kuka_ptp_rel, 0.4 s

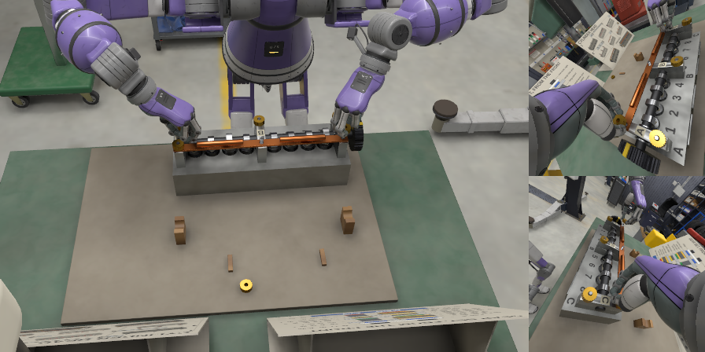R joints 149 77 -117 113 126 -66 -45, 408 -244 157, -4 0 -100, 25 97 -1, 0, tips 16 45 121, 23 55 124, 12 66 127, -10 40 62. L joints 148 62 -109 132 88 -55 33, 422 124 177, 1 0 -100, -76 65 -1, 18, tips 15 -30 124, 23 -63 125, 6 -63 125, -10 -42 56. Torso joints 429. Base. Camera 1261 -135 1001, -65 6 -76, 8 100 1

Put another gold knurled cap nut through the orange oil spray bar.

R: PTP_REL {A1 2.35, A2 4.76, A3 0.46, A4 8.27, A5 -12.80, A6 3.98, A7 23.33}
R: GRIP(0.0)
R: SET_index({index_x -0.4, index_y -0.7, index_z 0.9})
R: SET_middle({middle_x -1.3, middle_y -4.1, middle_z -1.3})
L: PTP_REL {A1 0.51, A2 0.62, A3 0.18, A4 1.12, A5 -0.16, A6 -0.36, A7 0.61}
L: GRIP(3.8)
SET_base({forward 0.8, left -0.2, turn_left 0.03})
